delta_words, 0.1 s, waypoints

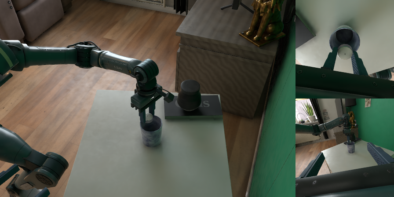R -305 609 338, 59 7 81, 81 -8 -58, 110. L -26 772 684, -2 100 -1, -68 -2 -73, 36. Camera 1357, -2 71 71, 100 3 0

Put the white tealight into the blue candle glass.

R right 0 L right 13 near 13 cw 1 tipright 1 close 8
